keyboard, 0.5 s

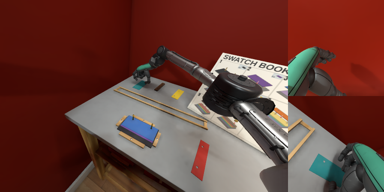R 17 282 555, 0 100 0, -88 0 47, 33, tips 15 14 109, 15 80 110, 6 43 74, -10 40 66, -21 39 59. L -388 -25 -44, 15 57 81, 99 -9 -11, 96, tips 15 12 123, 21 -106 124, 4 -106 125, -13 -107 122, -28 -104 102. Base. Head -20 14. Camera 308, 7 57 82, 99 -13 0

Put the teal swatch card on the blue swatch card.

R> a5 f25 w3
